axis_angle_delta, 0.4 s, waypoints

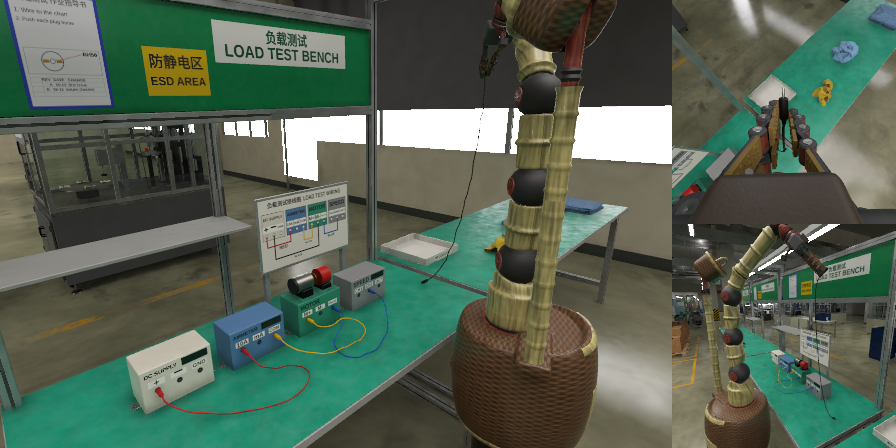R 222 -429 891, 30 -62 -73, -91 -40 -3, 11. Base. Camera 1 1168 785, 45 -85 -29, -89 -46 -3

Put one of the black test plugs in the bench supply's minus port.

position: -4.7 4.0 -7.3; rotation: 0.52 0.83 0.20 12.4; gripper: 0.0
base: 0.0 0.0 0.0
